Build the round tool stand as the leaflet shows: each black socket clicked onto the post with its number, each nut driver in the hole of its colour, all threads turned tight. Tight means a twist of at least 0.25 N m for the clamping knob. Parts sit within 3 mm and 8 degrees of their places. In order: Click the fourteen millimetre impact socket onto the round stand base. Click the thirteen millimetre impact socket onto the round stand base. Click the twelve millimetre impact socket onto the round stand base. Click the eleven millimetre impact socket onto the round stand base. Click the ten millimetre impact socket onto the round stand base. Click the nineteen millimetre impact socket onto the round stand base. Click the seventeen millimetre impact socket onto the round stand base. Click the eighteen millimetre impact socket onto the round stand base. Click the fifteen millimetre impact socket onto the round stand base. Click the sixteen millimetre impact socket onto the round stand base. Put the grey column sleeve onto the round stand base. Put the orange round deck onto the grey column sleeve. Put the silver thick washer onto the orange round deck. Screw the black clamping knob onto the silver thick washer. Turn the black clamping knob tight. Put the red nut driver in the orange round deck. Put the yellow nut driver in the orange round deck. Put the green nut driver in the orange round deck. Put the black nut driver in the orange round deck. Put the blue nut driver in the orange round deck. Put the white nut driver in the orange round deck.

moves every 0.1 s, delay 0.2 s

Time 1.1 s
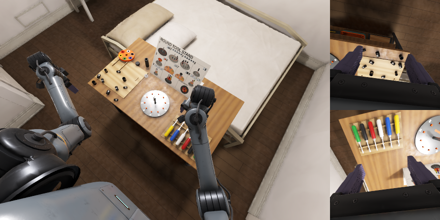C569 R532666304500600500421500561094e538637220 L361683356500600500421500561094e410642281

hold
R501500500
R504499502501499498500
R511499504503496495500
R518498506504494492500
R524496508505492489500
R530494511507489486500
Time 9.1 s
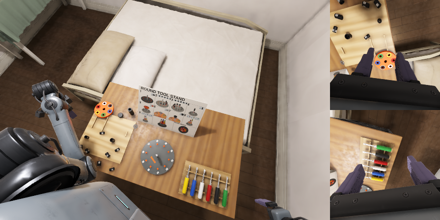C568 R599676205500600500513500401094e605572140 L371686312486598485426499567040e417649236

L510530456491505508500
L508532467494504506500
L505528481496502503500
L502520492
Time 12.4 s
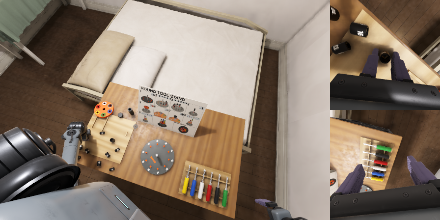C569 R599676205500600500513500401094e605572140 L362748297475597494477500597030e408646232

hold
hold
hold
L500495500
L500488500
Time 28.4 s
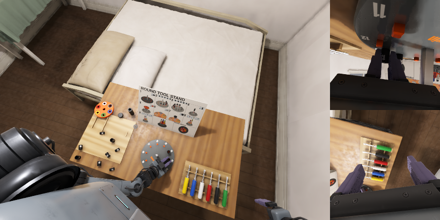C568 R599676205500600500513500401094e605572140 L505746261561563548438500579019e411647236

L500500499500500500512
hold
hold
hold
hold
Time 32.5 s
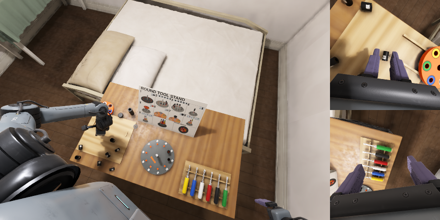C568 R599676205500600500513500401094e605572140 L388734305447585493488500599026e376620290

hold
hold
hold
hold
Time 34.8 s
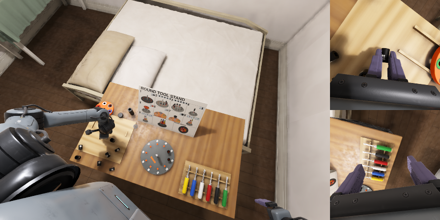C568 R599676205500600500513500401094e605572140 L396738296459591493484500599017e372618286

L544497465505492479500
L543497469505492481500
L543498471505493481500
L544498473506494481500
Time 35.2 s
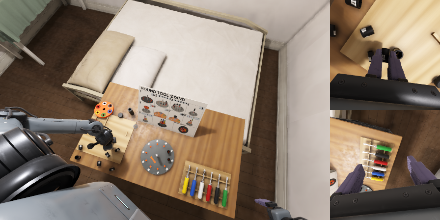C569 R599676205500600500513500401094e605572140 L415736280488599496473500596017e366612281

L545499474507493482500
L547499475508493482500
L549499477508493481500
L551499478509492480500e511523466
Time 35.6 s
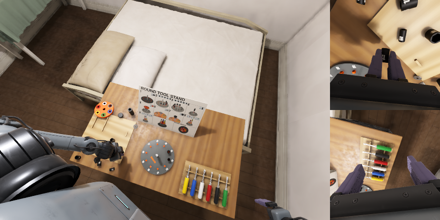C568 R599676205500600500513500401094e605572140 L434735268515599505463501593017e365616271

L554500479510492480500
L557501480511492480500
L558501482512492481500
L558501484512492481500
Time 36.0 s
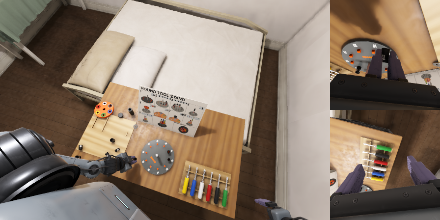C568 R599676205500600500513500401094e605572140 L457735258541589521453501588017e371627255

L559502487512492482500
L559503491513492483500
L552505493511493485500
L542507496509495489500
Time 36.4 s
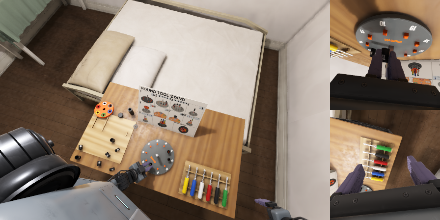C569 R599676205500600500513500401094e605572140 L482735252560569541442501582017e390639237

L524510499505497494500
L510511499502499498500
L501508500
hold
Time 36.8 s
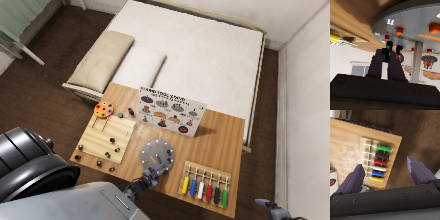C569 R599676205500600500513500401094e605572140 L498739251565555553437501578017e406644230

hold
hold
hold
L499503500
L498506500
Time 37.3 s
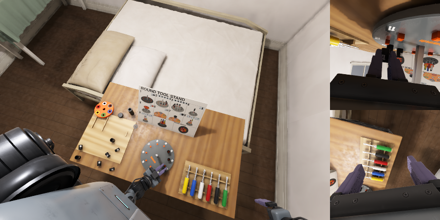C568 R599676205500600500513500401094e605572140 L498740251565555552437500578017e406645230

L499507500
L500507500
L500506500
L500508500
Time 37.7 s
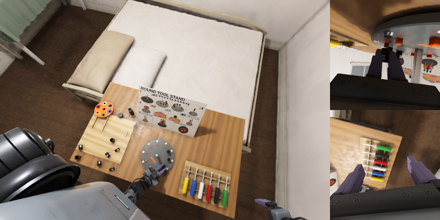C569 R599676205500600500513500401094e605572140 L497743251565554552437500578017e408645229

L500509500
hold
L500508501
L500507501
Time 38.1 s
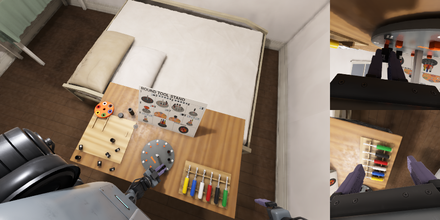C568 R599676205500600500513500401094e605573140 L497743251567552554437500578017e410645229

hold
hold
hold
L500507500498499502500
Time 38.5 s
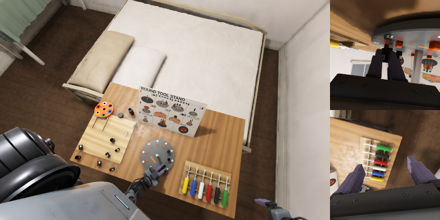C568 R599676205500600500513500401094e605573140 L497743251566553553437500578017e409645229

L500506500498496502500
L500506500498494503500
L500505500499494503500
L500502500499495501500
hold
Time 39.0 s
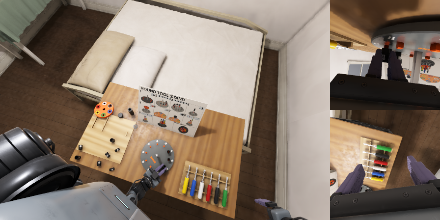C568 R599676205500600500513500401094e605573140 L497744251562554557432500574017e413645226

hold
L499502500
L499505500
L499507500
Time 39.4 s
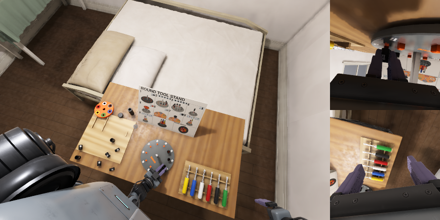C568 R599676205500600500513500401094e605572140 L497744251560554558430501572017e413645225

L499509500
L499509500499500502500
hold
L499507500
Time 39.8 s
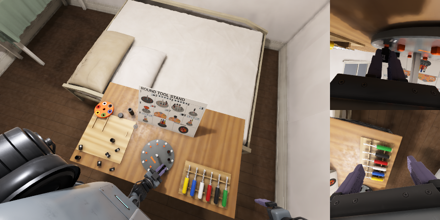C568 R599676205500600500513500401094e605573140 L498745251561553559430500572017e415645225

hold
hold
hold
L499507500499501501500
L499508500499503501500
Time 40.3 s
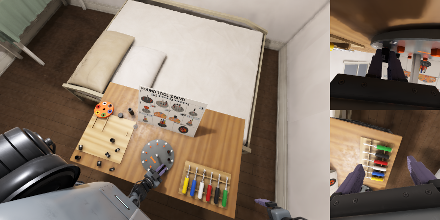C568 R599676205500600500513500401094e605572140 L498745251561553559430500572017e415645225

L499508499499503502500
L498509499498503502500
L498510499498503502500
hold
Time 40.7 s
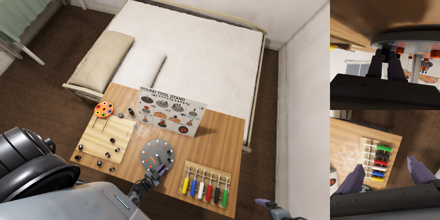C568 R599676205500600500513500401094e605572140 L498745251563553557433500574017e415646226

hold
L498506499
L498503499498500503512
hold
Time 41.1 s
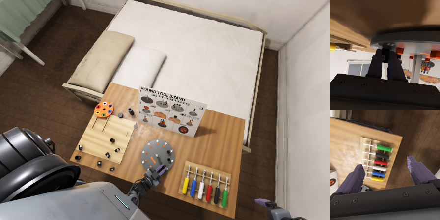C568 R599676205500600500513500401094e605573140 L498745251564552556434501575017e414646227

hold
hold
hold
hold
hold
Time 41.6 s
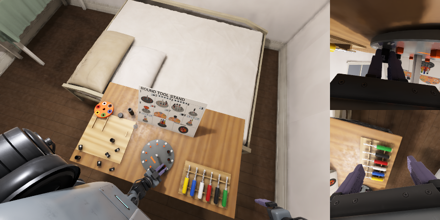C568 R599676205500600500513500401094e605572140 L498745251564553556434500575017e413646227

L500500500
L500499500
L500496499
L500490500
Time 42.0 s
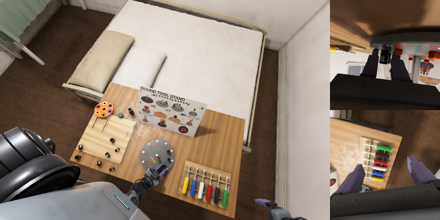C569 R599676205500600500513500401094e605572140 L497746251563554555434500575029e413646227

L499481500
L496476500498501502500
L484481499494503507500
L471489499490504513497
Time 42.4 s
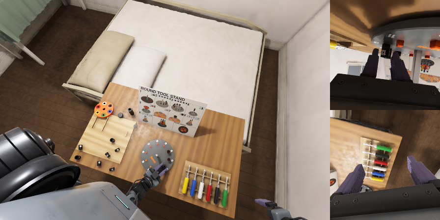C569 R599676205500600500513500401094e605572140 L497740251563555555434500575029e405643228

L460494499486506517500
L456496498484507520500
L454498498484507522500
L453499497485507522500e472484526
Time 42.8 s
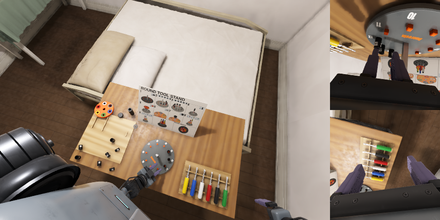C569 R599676205500600500513500401094e605572140 L483735250552576539440500580029e386636236

L452501497485507523500
L451502498485507524500
L451502497486507525500
L451502498487507525500
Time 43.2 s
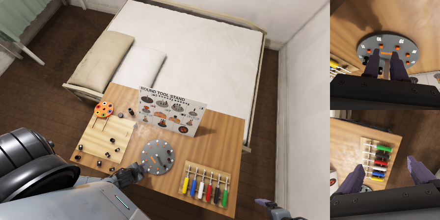C569 R599676205500600500513500401094e605572140 L462735249525596515449500586026e375630246

L451503498487507525500
L450504498488507526500
L447505497488507528500
L447505497489507528500
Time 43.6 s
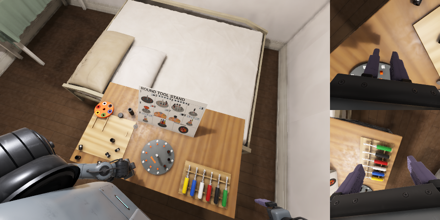C568 R599676205500600500513500401094e605572140 L441735248489599495459500591026e374628244

L452507497490507526500
L459509498492506524500
L471510498494504518500
L482510498497502510500
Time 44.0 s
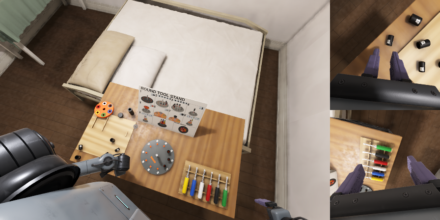C569 R599676205500600500513500401094e605572140 L419737247451585484469500595026e381633237

L492507499499501505500
hold
hold
hold
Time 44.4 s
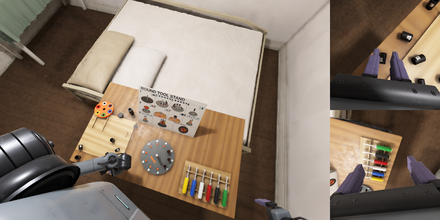C569 R599676205500600500513500401094e605572140 L412740247438577483473500596026e384636239

L499509499500501500500
L499518499500502500500
L500521500
L500519500
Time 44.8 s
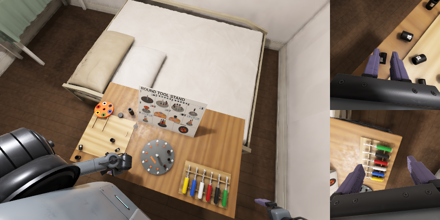C569 R599676205500600500513500401094e605573140 L412743246438577483474500596026e385637241

L500514499
L500508500499500500474
hold
hold
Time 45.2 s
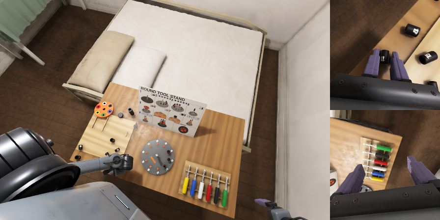C569 R599676205500600500513500401094e605572140 L412750246438576483474500597026e389640243

hold
hold
hold
L501499499
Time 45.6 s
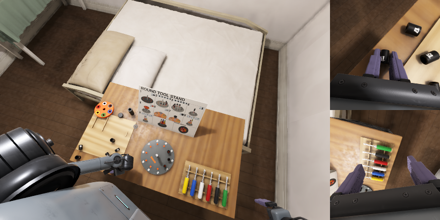C568 R599676205500600500513500401094e605573140 L412751246438576483474501597017e389640243

L500492500
L501483500501500499500
L507478500502499495500
L516476500503498490500
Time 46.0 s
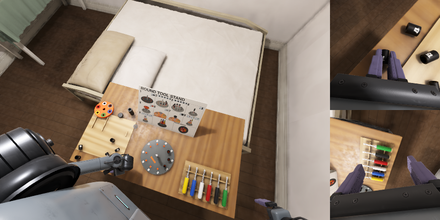C569 R599676205500600500513500401094e605573140 L412748246438577483474501597017e387638242

L531480500505495482500
L544486500508493475500
L550491500510492472500
L552494500511492471500
